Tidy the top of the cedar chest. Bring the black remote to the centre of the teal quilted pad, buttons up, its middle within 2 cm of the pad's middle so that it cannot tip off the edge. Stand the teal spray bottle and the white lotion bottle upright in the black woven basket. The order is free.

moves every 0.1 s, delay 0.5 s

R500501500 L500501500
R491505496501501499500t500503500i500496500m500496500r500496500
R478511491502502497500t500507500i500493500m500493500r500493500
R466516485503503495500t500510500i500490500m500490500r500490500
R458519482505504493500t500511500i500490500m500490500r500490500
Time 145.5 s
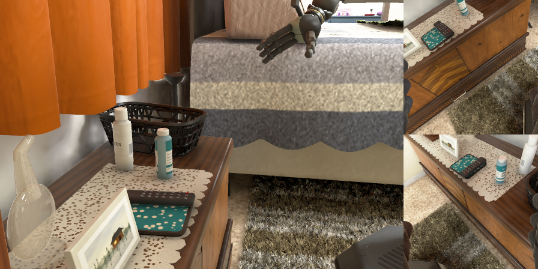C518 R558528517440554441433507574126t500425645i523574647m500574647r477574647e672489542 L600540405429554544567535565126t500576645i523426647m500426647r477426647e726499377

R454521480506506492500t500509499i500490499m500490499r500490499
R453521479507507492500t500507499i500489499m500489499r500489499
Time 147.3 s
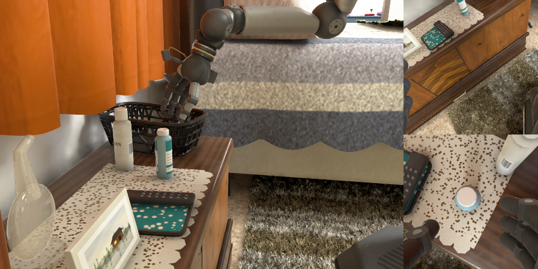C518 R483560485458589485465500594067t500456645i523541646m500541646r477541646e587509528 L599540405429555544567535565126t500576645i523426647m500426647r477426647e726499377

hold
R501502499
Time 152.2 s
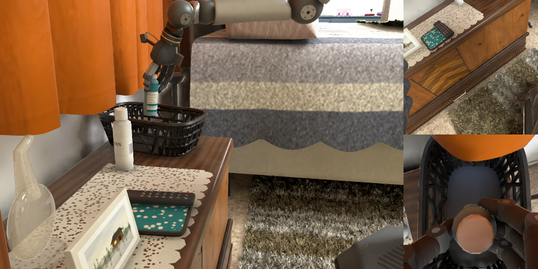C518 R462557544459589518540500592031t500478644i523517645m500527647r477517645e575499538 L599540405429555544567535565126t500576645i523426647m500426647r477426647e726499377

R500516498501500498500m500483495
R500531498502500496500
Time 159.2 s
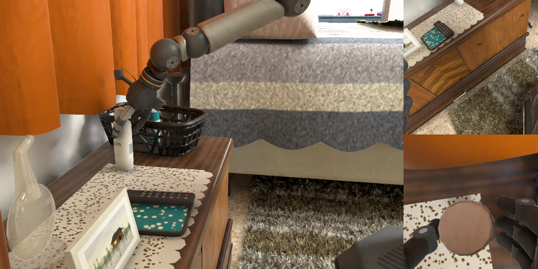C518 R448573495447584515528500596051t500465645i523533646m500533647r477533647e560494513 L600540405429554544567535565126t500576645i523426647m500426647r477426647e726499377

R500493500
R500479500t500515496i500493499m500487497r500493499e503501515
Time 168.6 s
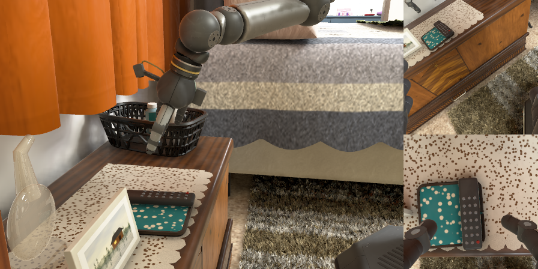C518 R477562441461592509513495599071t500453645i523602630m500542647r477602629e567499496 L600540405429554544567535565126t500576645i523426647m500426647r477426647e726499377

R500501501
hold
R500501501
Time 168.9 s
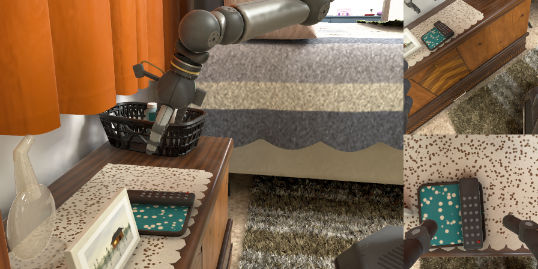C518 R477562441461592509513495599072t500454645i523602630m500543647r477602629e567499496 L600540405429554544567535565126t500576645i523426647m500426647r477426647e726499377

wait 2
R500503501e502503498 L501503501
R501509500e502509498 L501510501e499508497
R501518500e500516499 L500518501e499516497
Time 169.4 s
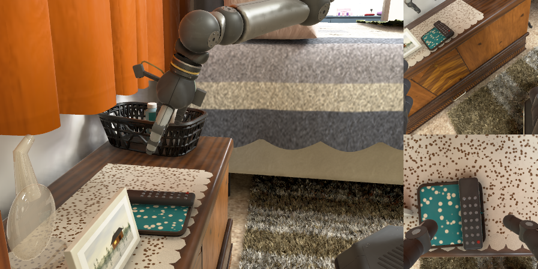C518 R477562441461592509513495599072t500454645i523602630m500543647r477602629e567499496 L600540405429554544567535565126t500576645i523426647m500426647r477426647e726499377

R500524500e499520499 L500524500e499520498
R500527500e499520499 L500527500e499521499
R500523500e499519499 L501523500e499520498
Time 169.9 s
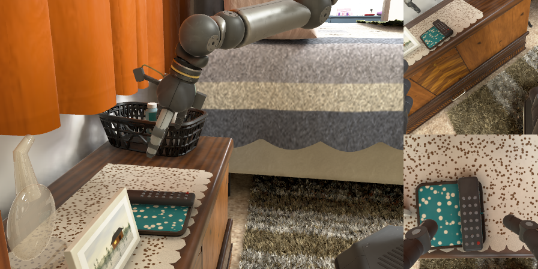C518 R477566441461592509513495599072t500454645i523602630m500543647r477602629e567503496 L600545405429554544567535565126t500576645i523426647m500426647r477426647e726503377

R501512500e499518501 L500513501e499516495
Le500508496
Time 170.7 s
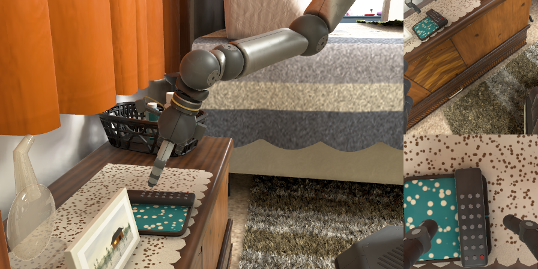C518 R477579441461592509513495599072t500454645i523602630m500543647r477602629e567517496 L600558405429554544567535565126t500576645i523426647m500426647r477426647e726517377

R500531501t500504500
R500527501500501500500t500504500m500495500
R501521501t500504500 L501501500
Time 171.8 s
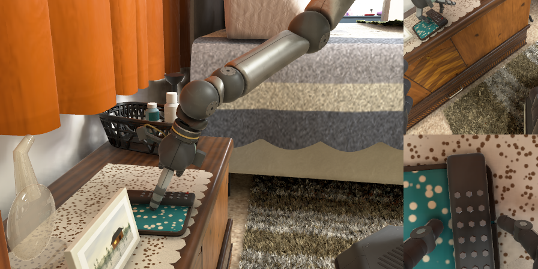C518 R477594441461592509514496599057t500460645i523602630m500534646r477602630e566516491 L600558405429554544567535565126t500576645i523426647m500426647r477426647e726517377

R500503500t500503501m500493500
Rt500507501m500488500
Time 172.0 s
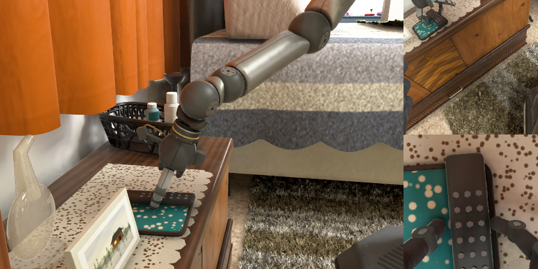C518 R477594441462592510514496599040t500466644i523598633m500524644r477599632e566516491 L600558405429554544567535565126t500576645i523426647m500426647r477426647e726517377

Rt500510500m500488500
Rt500503500m500497500
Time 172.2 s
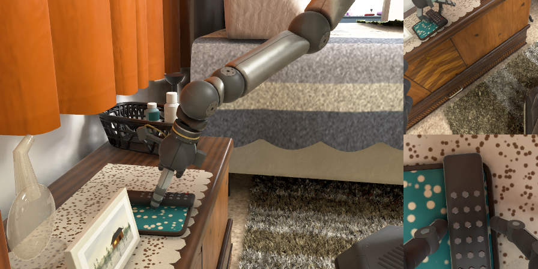C518 R477594442462592510514495599051t500465644i523601630m500534647r477601630e566516491 L600558405429554544567535565126t500576645i523426647m500426647r477426647e726517377

Rt500508498i500497502m500491497r500497503
Rt500513497i500494505m500482494r500494505
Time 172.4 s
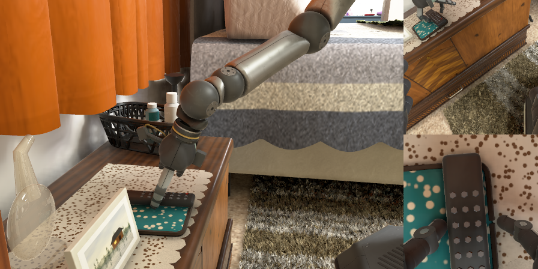C518 R477594442462592510514496599054t500465644i523602630m500536647r477602630e566516491 L600558405429554544567535565126t500576645i523426647m500426647r477426647e726517377

Rt500516495i500494505m500478492
Rt500516496i500494505r500494505
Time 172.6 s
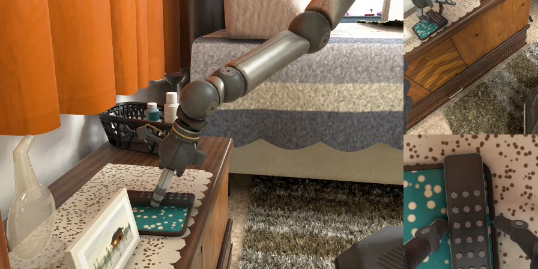C518 R477594441461592509514496599044t500467645i523602629m500528647r477602629e566516491 L600558405429554544567535565126t500576645i523426647m500426647r477426647e726517377

R500497501t500517496i500494505m500479493r500494505
R500489499i500493505r500493505
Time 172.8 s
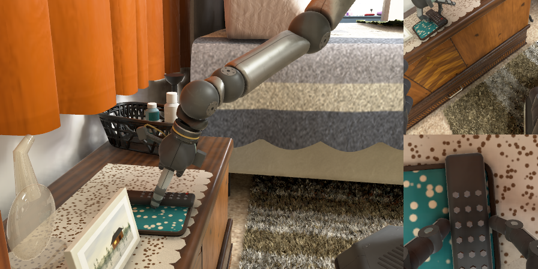C518 R477594441461592509514496599041t500469645i523602630m500528647r477602629e566516491 L600558405429554544567535565126t500576645i523426647m500426647r477426647e726517377

R498484490i500493504
R497487479500500499500t500514497i500493504m500481495r500496503
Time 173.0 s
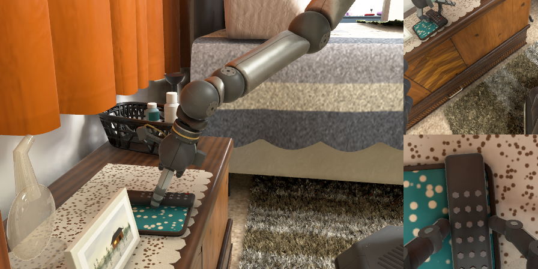C518 R477594441461592509514496599039t500469645i523598632m500526646r477599633e566516491 L600558405429554544567535565126t500576645i523426647m500426647r477426647e726517377

R497498475t500512497i500493504m500484495r500495503
R498510479t500513496i500493504m500481494 L500501500
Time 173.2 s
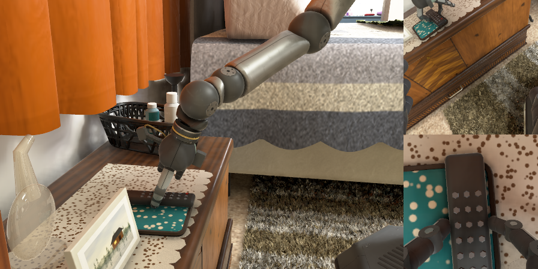C518 R477594441462592509514496599038t500470645i523595635m500526646r477596635e567516491 L600558405429554544567535565126t500576645i523426647m500426647r477426647e726517377

R499516487t500515496i500493504m500478493r500498501
R500513494r500498501
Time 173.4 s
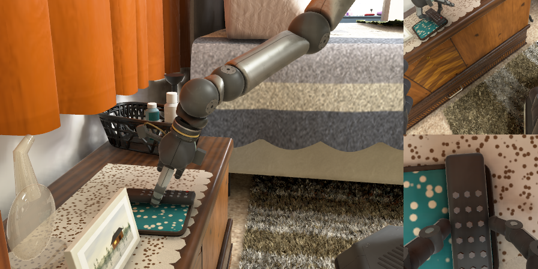C518 R477591441462592510514495599038t500470645i523591638m500526646r477591638e566515491 L600558405429554544567535565126t500576645i523426647m500426647r477426647e726517377

R500508499i500496502m500477492r500498501
hold
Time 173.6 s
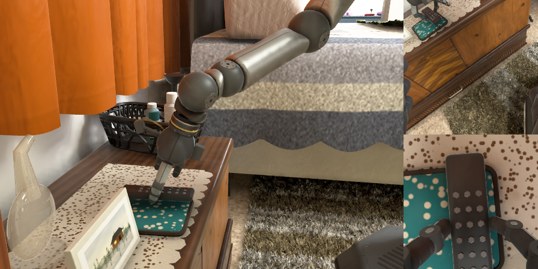C518 R476589435463592510514495599038t500470645i523587640m500526646r477590639e564512485 L600558405429554544567535565126t500576645i523426647m500426647r477426647e726517377

Rr500497501
hold
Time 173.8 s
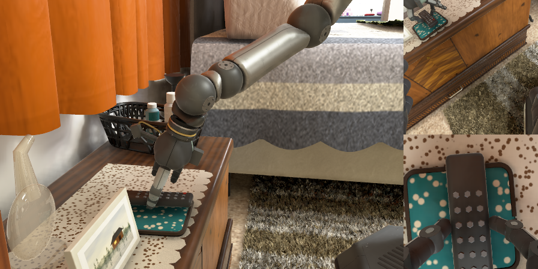C518 R476592431463592510514495599038t500470645i523583643m500527646r477586642e563509479 L600558405429554544567535565126t500576645i523426647m500426647r477426647e726517377

R500503501501500500500m500478493r500498501
Rt500507498m500489497r500500501
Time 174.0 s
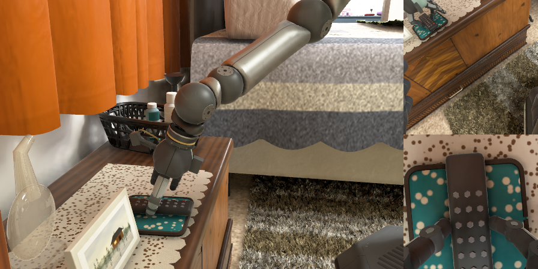C518 R476594431463592510514495599038t500471645i523580644m500527646r477586642e563508478 L600558405429554544567535565126t500576645i523426647m500426647r477426647e726517377

Rt500499500m500499500r500501500
Rm500501500
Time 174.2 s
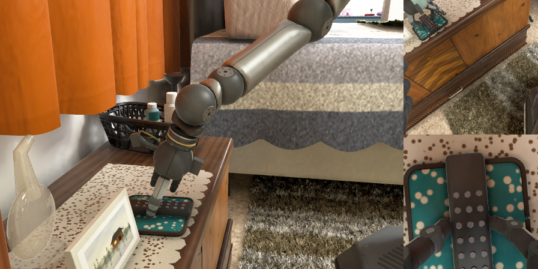C518 R476594431462592510514495599038t500471645i523578645m500527646r477583643e563508478 L600558405429554544567535565126t500576645i523426647m500426647r477426647e726517377

hold
Rt500498500r500501499
Rt500497501m500500499
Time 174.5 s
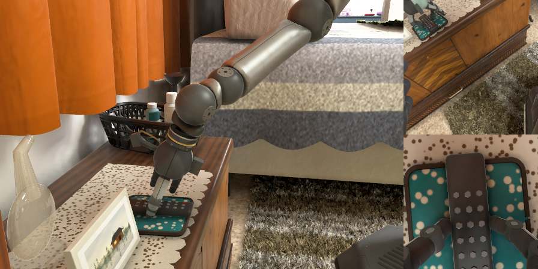C518 R476594431462592510514495599038t500471645i523578645m500527646r477582643e563508477 L600558405429554544567535565126t500576645i523426647m500426647r477426647e726517377

Rt500493501i500503498m500505500r500503498
Rt500488501i500513492m500509500r500511493
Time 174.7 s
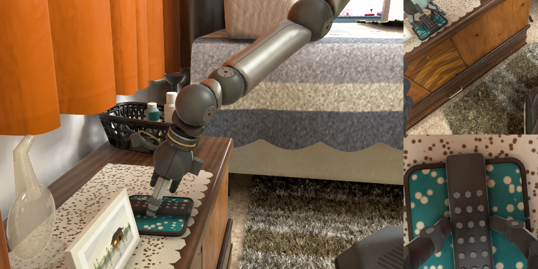C518 R476594431462592510514495599041t500470644i523578645m500529647r477583644e563508477 L600558405429554544567535565126t500576645i523426647m500426647r477426647e726517377

Rt500487500i500517490r500513491
Rt500487500m500504500r500513491
Rt500489500i500511492r500510492
Ri500509493r500507494
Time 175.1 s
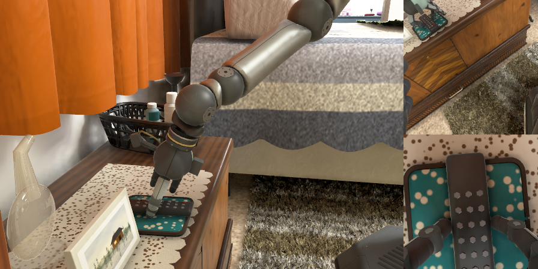C518 R476594431462592510514495599042t500470644i523578645m500530646r477583643e563508477 L600558405429554544567535565126t500576645i523426647m500426647r477426647e726517377

R501498501
R501489501
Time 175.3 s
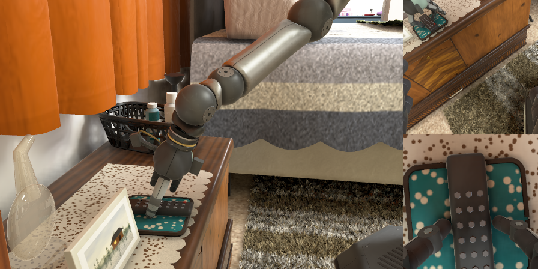C518 R475594431462592510514495599051t500466645i523585641m500535647r477589640e563508477 L600558405429554544567535565126t500576645i523426647m500426647r477426647e726517377

R503477503t500503500e503512523
R510466505t500506500e507517531
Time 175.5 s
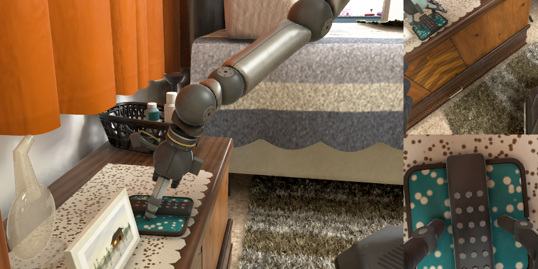C518 R475594431462592510514495599059t500460644i523594636m500537647r477597634e563508477 L600558405429554544567535565126t500576645i523426647m500426647r477426647e726517377

R516463509r500501500
R521463512t500505500
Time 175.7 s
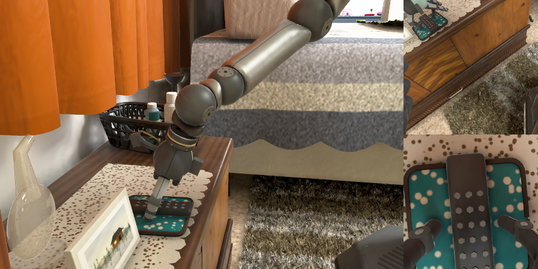C518 R476594431462592510514495599063t500457644i523600632m500537647r477601631e563508478 L600558405429554544567535565126t500576645i523426647m500426647r477426647e726517377

R525466514
R527468516
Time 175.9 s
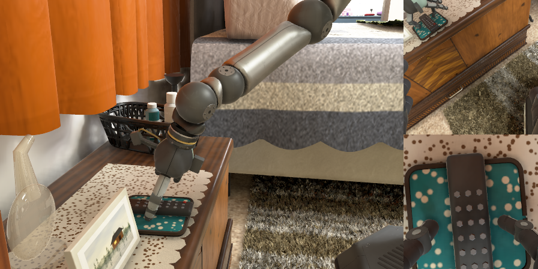C518 R476590431462592510514495599065t500454645i523602630m500537647r477602629e564511483 L600558405429554544567535565126t500576645i523426647m500426647r477426647e726517377

R525474515
R520482512
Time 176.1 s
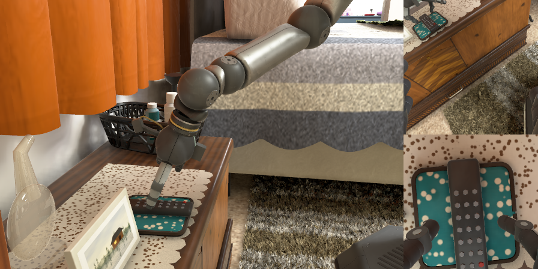C518 R479582432462592510514495599062t500458645i523602630m500537647r477602629e567516490 L600558405429554544567535565126t500576645i523426647m500426647r477426647e726517377

R512490507
R504497503
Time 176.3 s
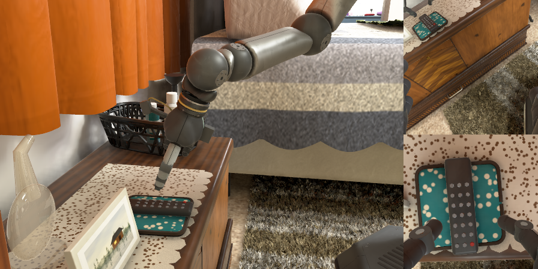C518 R484574435462592510514495599060t500460645i523602630m500537647r477603629e570519496 L600558405429554544567535565126t500576645i523426647m500426647r477426647e726517377

R501500501
hold
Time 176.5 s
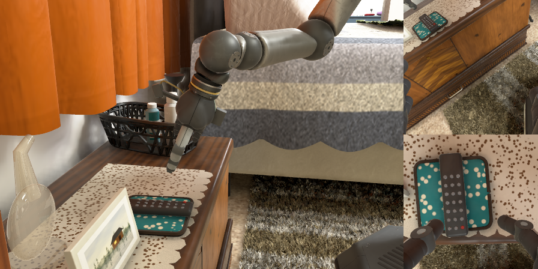C518 R490567438462592510514495599059t500461645i523602630m500537647r477603629e574522501 L600558405429554544567535565126t500576645i523426647m500426647r477426647e726517377

hold
hold
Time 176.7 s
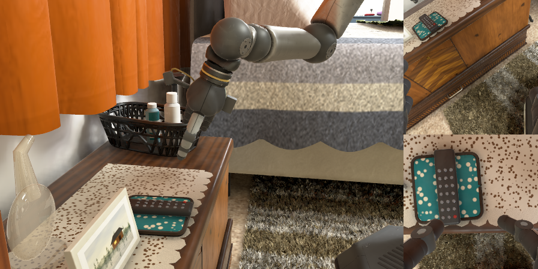C518 R494564440462592510514495599059t500461645i523602630m500537647r477603629e576523503 L600558405429554544567535565126t500576645i523426647m500426647r477426647e726517377

hold
hold
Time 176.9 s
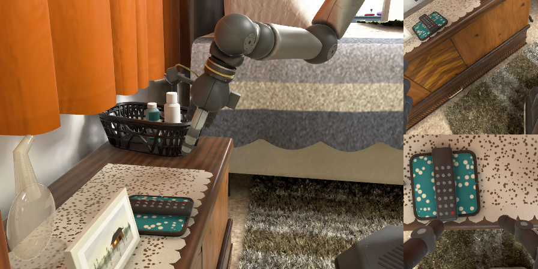C518 R494564441462592510514495599059t500461645i523602630m500537647r477603629e576523503 L600558405429554544567535565126t500576645i523426647m500426647r477426647e726517377

hold
hold
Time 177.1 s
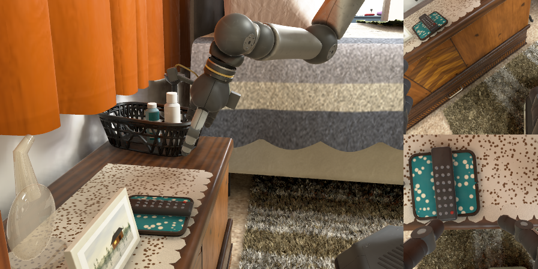C518 R494563441463592510514495599059t500461645i523602630m500537647r477603629e576523503 L600558405429554544567535565126t500576645i523426647m500426647r477426647e726517377

hold
hold
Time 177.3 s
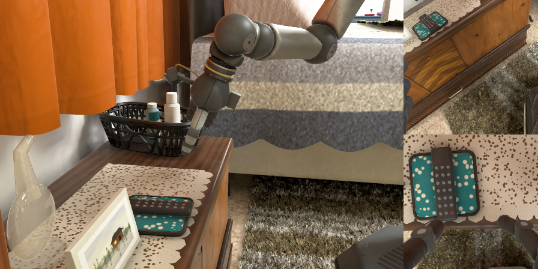C518 R494563441463592510514495599059t500461645i523602630m500537647r477603629e576523503 L600558405429554544567535565126t500576645i523426647m500426647r477426647e726517377

hold
hold
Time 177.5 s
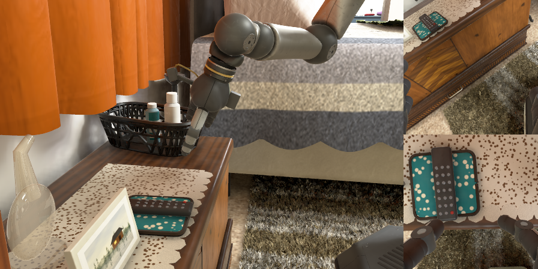C518 R494563441463592510514495599059t500461645i523602630m500537647r477603629e576523503 L600558405429554544567535565126t500576645i523426647m500426647r477426647e726517377

hold
hold
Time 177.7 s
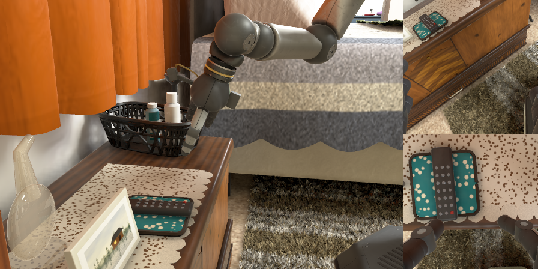C518 R494563441463592510514495599059t500461645i523602630m500537647r477603629e576523503 L600558405429554544567535565126t500576645i523426647m500426647r477426647e726517377

done
